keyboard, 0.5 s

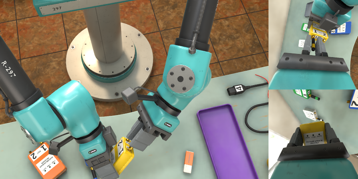R -62 739 95, 39 69 -60, -11 69 72, 65. L 6 671 142, -58 54 -61, -26 59 77, 17. Camera 883, 0 93 37, 100 0 0

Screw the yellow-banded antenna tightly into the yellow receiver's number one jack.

R> x10 L> i33 q30 j35
